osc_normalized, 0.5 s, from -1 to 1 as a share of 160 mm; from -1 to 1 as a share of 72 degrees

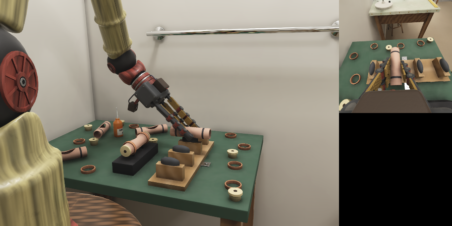R 540 -258 76, -28 -66 -70, -92 39 0, 28. Camera -233 -183 336, 97 -3 -26, -4 -100 -2

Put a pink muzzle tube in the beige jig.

[-0.018, -0.015, -0.140, -0.002, -0.001, 0.000, 0.72]
